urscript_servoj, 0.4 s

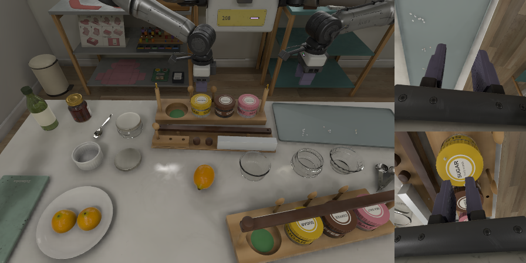R joints 113 40 -121 118 -81 68 -17, 451 -173 144, 0 0 -100, -100 2 0, 17. L joints 100 46 -99 120 95 -85 -18, 443 183 177, 0 0 -100, -100 1 0, 38. Torso joints 388. Base. Camera 1133 -179 646, -68 -1 -74, -1 100 -1
servoj([1.9698, 0.6924, -2.1108, 2.0616, -1.4181, 1.1918, -0.2928]) # right
rq_move(209) # right
servoj([1.7490, 0.8091, -1.7263, 2.0916, 1.6646, -1.4869, -0.3081]) # left
rq_move(151) # left
set_torso([0.388])
set_base([0.000, 0.000, 0.0000])

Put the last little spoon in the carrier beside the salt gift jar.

servoj([1.9329, 0.7638, -2.1297, 1.7954, -1.3726, 1.2275, -0.6168]) # right
servoj([1.7505, 0.8091, -1.7257, 2.0911, 1.6664, -1.4885, -0.3087]) # left
set_base([0.000, 0.000, -0.0002])
